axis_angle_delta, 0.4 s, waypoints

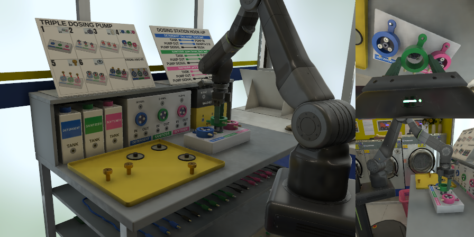R 452 -392 112, 0 0 -100, 8 -100 0, 71. Base. Camera 93 826 418, 40 -88 -24, -91 -42 1

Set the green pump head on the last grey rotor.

position: 0.1 0.0 -1.9; rotation: 0.34 -0.94 0.01 0.3; gripper: 5.8
base: 0.0 0.0 0.0
